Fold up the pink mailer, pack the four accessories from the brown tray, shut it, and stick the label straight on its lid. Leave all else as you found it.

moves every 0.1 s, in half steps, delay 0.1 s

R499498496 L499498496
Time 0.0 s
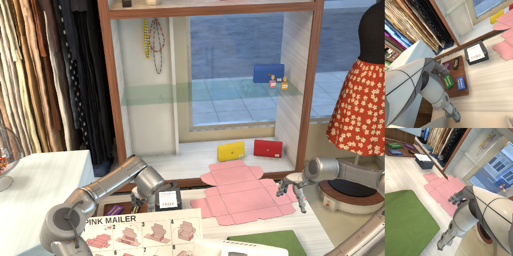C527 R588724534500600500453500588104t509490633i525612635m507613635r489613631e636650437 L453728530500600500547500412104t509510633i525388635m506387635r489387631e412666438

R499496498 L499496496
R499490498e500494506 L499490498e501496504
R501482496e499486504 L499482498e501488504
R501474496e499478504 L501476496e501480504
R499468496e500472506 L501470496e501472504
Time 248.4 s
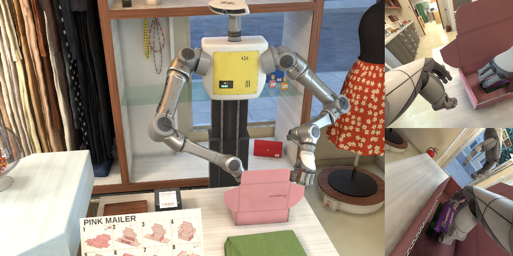C527 R568768589505598479600496505086t510500634i525603635m507602636r488597632e463681612 L611747597465594498486497599049t513482634i525416635m507416635r488415632e681696692

Rt500499500i500501500m499501500
Ri500498500
Rm500498500
R498484501e500484489
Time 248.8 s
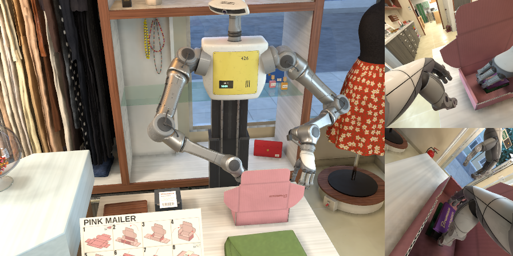C527 R568768589505598479600496505094t510496634i525606635m506607636r488606632e463681612 L611747597465594498486497599049t513482634i525416635m507416635r488415632e681696692

R498460501e495468481
R494438502
R490420502
R468424501502506499500
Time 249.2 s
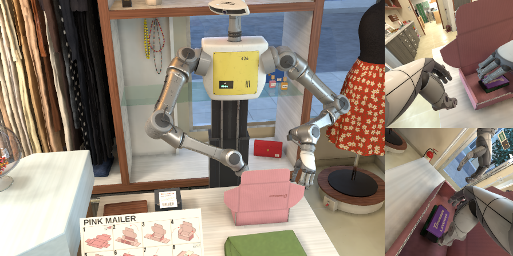C527 R567758589505598479600496505093t510496634i525606635m507606636r488606632e461675609 L611747597465594498486497599049t513482634i525416635m507416635r488415632e681696692

R434448499504514499500
R408472499504516499500
R397486499504518499500
R397490497504520499500
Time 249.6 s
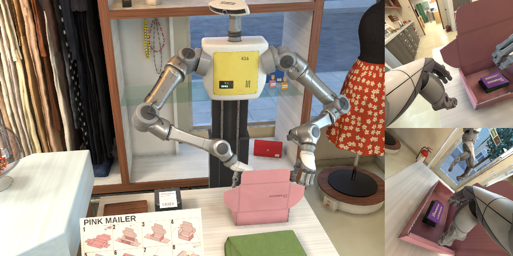C527 R552748589504598481600495495093t510496634i525606635m507606636r488606632e447668611 L611746597465594498486497599049t513482634i525416635m507416635r488415632e681696692

R397492499504520499500
R397492499502518499500
R399492496502518499500
R398492494504520499500
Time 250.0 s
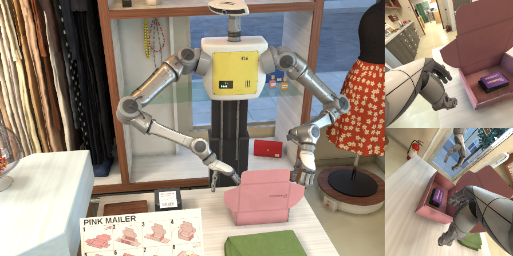C527 R530746588502598482598494480093t510496634i525606635m507606636r488606632e429664623 L611746597465594498486497599049t513482634i525416635m507416635r488415632e681696692

R399494490504522499500
R400494483504524499500e451468547
R403496478504526499500e459472545
R405496473504528499500e464476543
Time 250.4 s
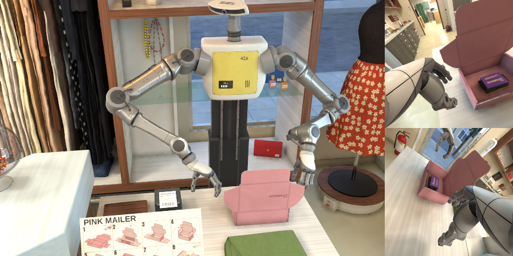C527 R507745584501599485593493463093t510496634i525606635m507606636r488606632e415658636 L611746597465594498486497599049t513482634i525416635m507416635r488415632e681696692

R405498466504530499500e472480535
R407498461504532499500
R408498459504534499500
R408500459504534499500
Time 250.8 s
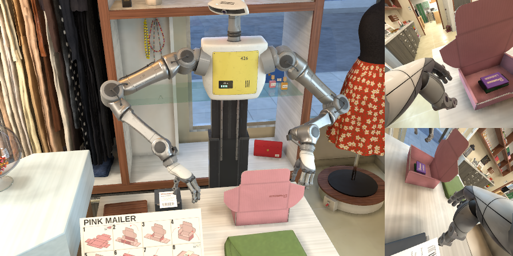C527 R486745576500599488581494442093t510496634i525606635m507606636r488606632e408653644 L611746597465594498486497599049t513482634i525416635m507416635r488415632e681696692

R410498458504534499500
R410498456504534499500
R410498456504532499500
R410500458504532499500
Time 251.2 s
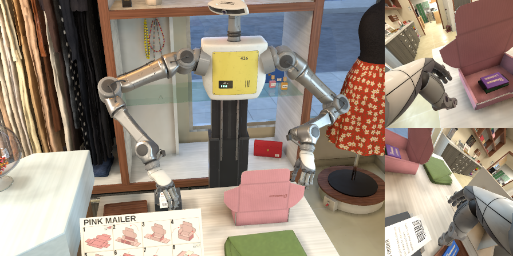C527 R466745566499600493564495423093t510496634i525606635m507606636r488606632e405650649 L611746597466594498486497599049t513482634i525416635m507416635r488415632e681696692

R410500456504534499500
R417508460504534499500
R428520464504534499500
R442546476504534499500
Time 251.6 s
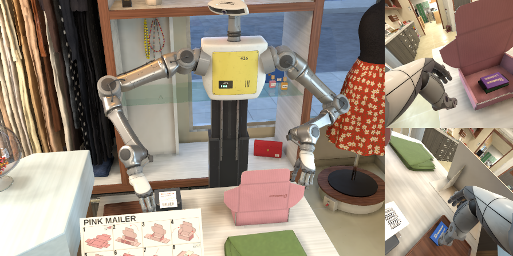C527 R447747557500600497542497409093t510496634i525606635m507606636r488606632e405649649 L611746597466594498486497599049t513482634i525416635m507416635r488415632e681696692

R464574490504534499500
R482570498503526501500
R494534502501512502500e514534497
hold
